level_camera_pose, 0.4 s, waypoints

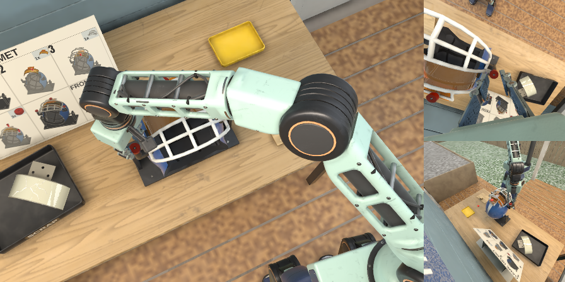R -181 958 304, -1 100 0, -44 0 -90, 32. Base. Camera 1976, 0 95 31, 100 0 0
R455739326499600500456500410032 B500500500

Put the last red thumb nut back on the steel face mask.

R464723334500600500460500408032
